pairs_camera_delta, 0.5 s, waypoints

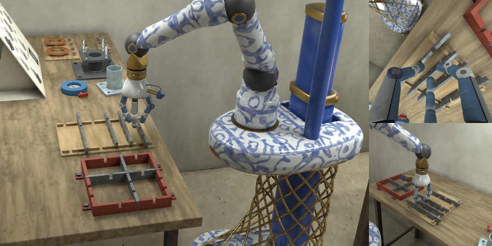R -154 -9 1848, -6 89 46, -87 18 -46, 29, tips 0 -22 146, 20 11 147, -19 11 147. Base. Camera 1780, 5 -88 -46

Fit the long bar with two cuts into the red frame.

position x=+4 y=-13 z=+39 rotation rx=-0.1 ry=+10.8 rz=+5.9 grip=+1 thumb thumb_x=+0 thumb_y=-1 thumb_z=+0 index index_x=+0 index_y=+0 index_z=+0 middle middle_x=+0 middle_y=+0 middle_z=+0 | base forward=+0 left=+0 turn_left=+0.0
